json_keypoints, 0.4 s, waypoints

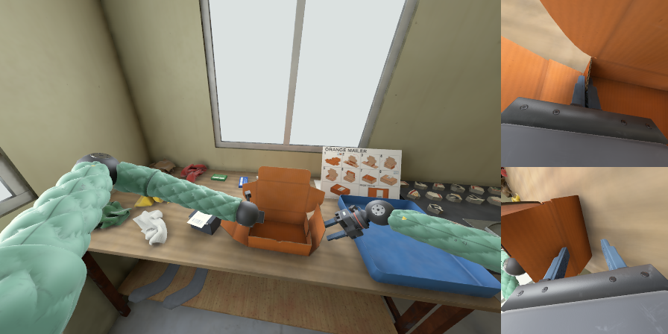R 689 -148 65, -7 76 -65, 6 -65 -76, 60. L 711 164 47, 67 5 -74, 8 -100 0, 2. Base. Camera 149 22 629, 85 23 -48, 26 -96 0
{"right": {"points": [696.7, -238.3, 142.7, 686.3, -121.7, 94.9, 690.9, -173.6, 34.2]}, "left": {"points": [630.6, 157.6, 135.9, 712.0, 152.7, 47.1, 710.2, 174.8, 47.0]}, "base": [0.0, 0.0, 0.000]}

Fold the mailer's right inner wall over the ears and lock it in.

{"right": {"points": [691.8, -188.7, 165.6, 682.0, -72.0, 117.7, 686.6, -123.9, 57.1]}, "left": {"points": [629.5, 158.7, 125.6, 711.0, 155.5, 37.0, 709.3, 175.4, 37.0]}, "base": [0.0, -0.1, 0.000]}
